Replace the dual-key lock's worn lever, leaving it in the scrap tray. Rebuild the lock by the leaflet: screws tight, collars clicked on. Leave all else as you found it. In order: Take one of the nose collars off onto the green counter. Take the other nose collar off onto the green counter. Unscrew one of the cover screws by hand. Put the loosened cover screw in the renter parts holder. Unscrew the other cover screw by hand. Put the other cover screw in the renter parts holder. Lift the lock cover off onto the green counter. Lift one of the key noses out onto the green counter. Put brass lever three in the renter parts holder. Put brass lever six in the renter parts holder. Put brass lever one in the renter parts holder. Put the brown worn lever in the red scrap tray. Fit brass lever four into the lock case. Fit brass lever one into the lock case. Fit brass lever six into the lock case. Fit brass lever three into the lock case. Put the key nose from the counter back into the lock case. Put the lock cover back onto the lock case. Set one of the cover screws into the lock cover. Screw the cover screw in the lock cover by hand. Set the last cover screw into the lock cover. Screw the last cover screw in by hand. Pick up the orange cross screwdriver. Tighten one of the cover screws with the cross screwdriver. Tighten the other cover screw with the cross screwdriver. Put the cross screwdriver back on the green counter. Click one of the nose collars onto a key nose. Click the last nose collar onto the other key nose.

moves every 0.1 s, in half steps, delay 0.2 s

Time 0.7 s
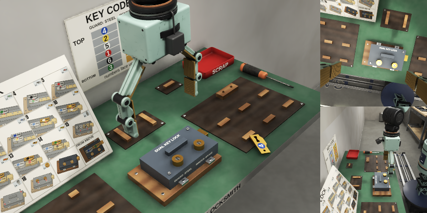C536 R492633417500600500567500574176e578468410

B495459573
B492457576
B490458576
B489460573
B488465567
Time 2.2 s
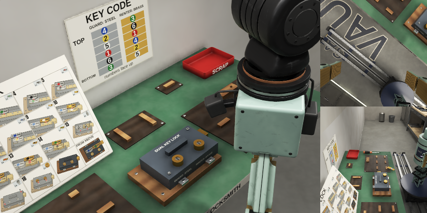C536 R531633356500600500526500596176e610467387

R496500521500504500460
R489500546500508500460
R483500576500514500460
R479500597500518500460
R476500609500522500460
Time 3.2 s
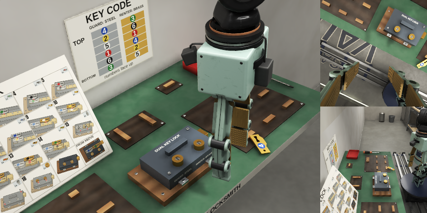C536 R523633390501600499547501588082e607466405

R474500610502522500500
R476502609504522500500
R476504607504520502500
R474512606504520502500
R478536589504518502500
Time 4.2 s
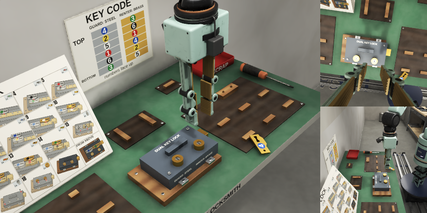C536 R512650438501600499572500569042e591478433

R502542496
R500520498
R500504500
hold
hold
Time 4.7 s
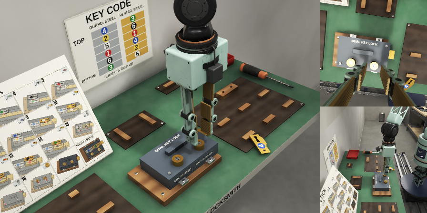C536 R512661438500600500573500569042e585484433

R500500498
hold
hold
R498506502
R496512504
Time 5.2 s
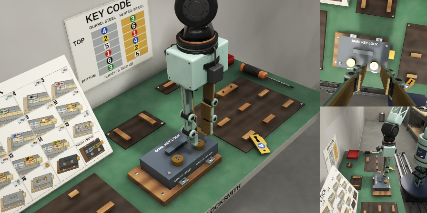C536 R512661438500600500572500569042e585484433

R496524504
R498532502
R500536500
R500532500
R500520500
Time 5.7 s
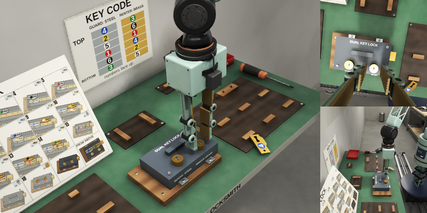C536 R511666439500600500572500569042e582487433

R500512500
R500506500
hold
R500506500500500500490
R500506500500500500490
R500506500500500500490
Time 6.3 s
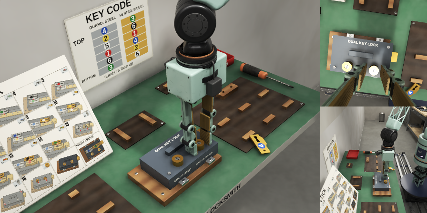C536 R511670439500600500572500569042e580489433

R500506500500500500476
hold
hold
hold
hold
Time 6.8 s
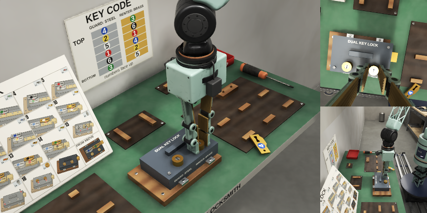C536 R511670439500600500572500569027e580489433

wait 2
R500492500
R500480500
R500468500
R498466502
R487466512
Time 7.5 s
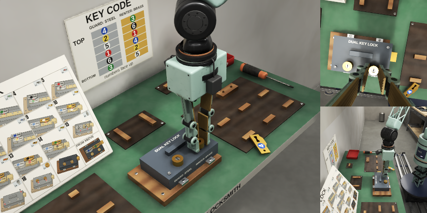C536 R511667439500600500572500569027e581488433

R475468525
R455478547
R439490565
R430500577
R430510575
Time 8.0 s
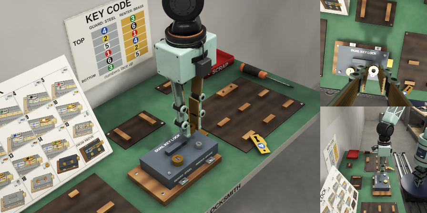C536 R503660448501600500572500569026e581488438

R439530565
R450552554
R468576534
R484592518
R495584507
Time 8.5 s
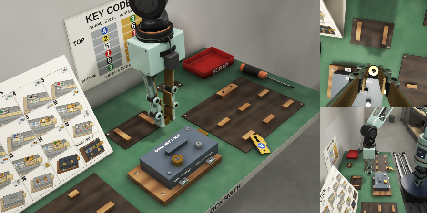C536 R488669463502600499572499569026e571503448

R500564502
R502536498
R502520498
hold
hold
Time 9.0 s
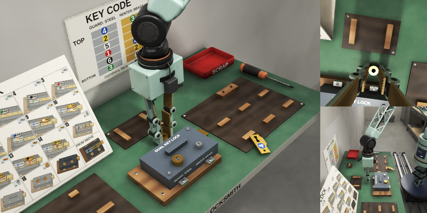C536 R488684464500600500572500569026e565512449

hold
R500502500500500500515
hold
hold
hold
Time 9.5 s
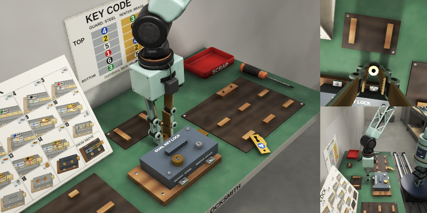C536 R488684464500600500572500569028e565512449

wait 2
R500492500
R500472500
R500440498
R501410492
R507404473
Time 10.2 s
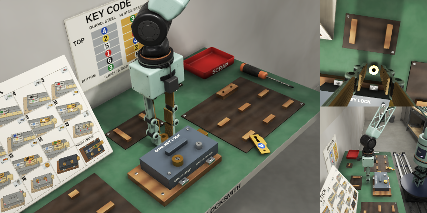C536 R488680464500600500572500569042e568508449

R514420448
R519450421
R525474400
R528492390
R527500388
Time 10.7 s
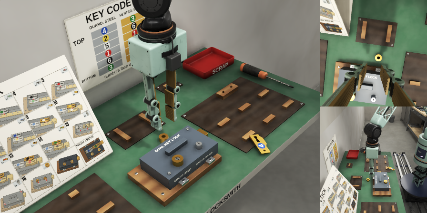C536 R491660452499600500573500569042e577494438

R527508400
R519512423
R511514452
R506512479
R502508496
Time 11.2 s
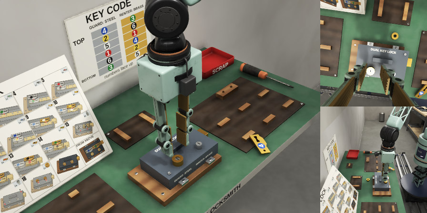C536 R497662427499600501573500569042e578491424

hold
hold
hold
R500520500
R500538500
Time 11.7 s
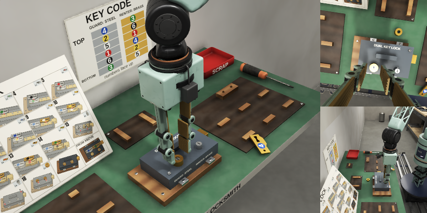C536 R497663426500600500572500569042e577492425

R500536500
R500516500
hold
R500500500500500500471
hold
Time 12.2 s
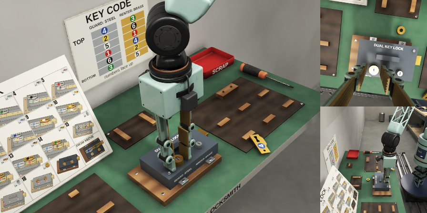C536 R497669425500600500572500569042e574495425

hold
hold
hold
hold
hold
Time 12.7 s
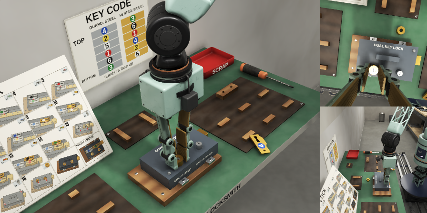C536 R497669426500600500572500569027e575495425

R500490500
R500478500
R500468500
R498470502
R487474514
R475474527
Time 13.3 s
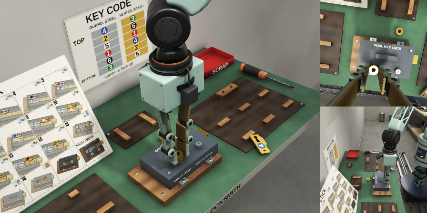C536 R497664426500600500572500569027e577492425

R455482547
R439492563
R428502575
R430510575
R439528565
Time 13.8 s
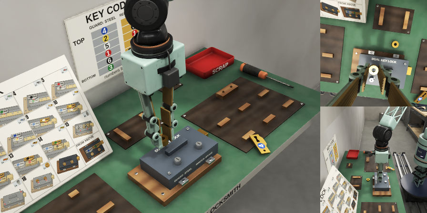C536 R485660439502600499572499569027e573498433

R450550552
R466574534
R482588518
R493582507
R500564502
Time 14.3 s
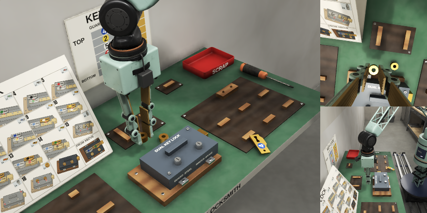C536 R474671450502600499572499569027e564511440

R502538500
R502518498
hold
hold
R500502500
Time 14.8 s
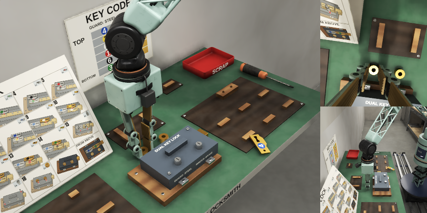C536 R474683451500600500572500569027e560519441

hold
R500502500500500500515
hold
hold
hold
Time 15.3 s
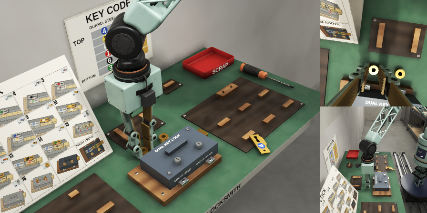C536 R474683451500600500572500569031e560519441

R500496500
R500478500
R500454500500502500500
R506422501500508500500
R512406503500518500500
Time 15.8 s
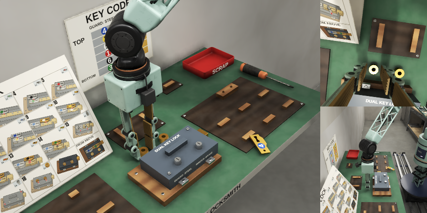C536 R474679451500600500573500569042e561516440

R527418505500536500500
R537448510500552498470
R548478513498564498500
R552492512498570498500
R556498512500572498500
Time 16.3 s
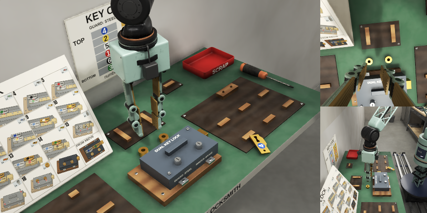C536 R481662453499600500592501538035e571501441

R554502512500572496500
R554500512500570496500
R552500512500570498500
R553500510500572498500
R553502510500570498500
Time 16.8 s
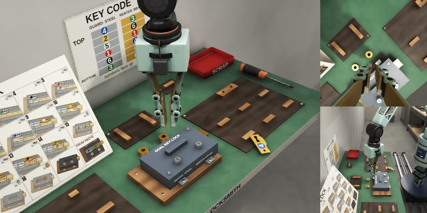C536 R495662456499600500596501473012e578493443

R544512511500556498500
R531516506500540498500
R514516502500520498500
R504512500
R500506500500500498500
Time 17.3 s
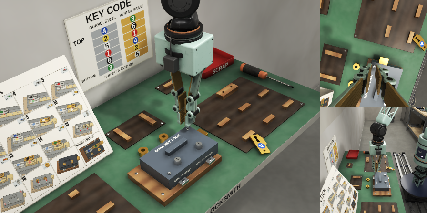C536 R505664458499600500576501435012e581490445

R500502500
hold
hold
R500512500
R500522502
